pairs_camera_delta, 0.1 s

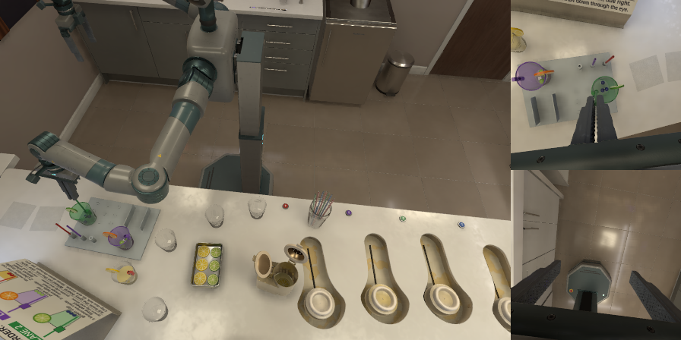R -749 -538 1310, -1 55 83, 9 -83 55, 128. L -673 95 1091, -14 65 74, -98 -22 1, 5. Base. Camera 1202, 1 -55 -83

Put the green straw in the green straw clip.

R: position x=+0 y=+0 z=+0 rotation rx=+0.0 ry=-0.1 rz=+0.0 | L: position x=-2 y=+11 z=+16 rotation rx=+0.0 ry=-0.1 rz=+0.0 grip=+1 | base forward=+0 left=+0 turn_left=+0.0
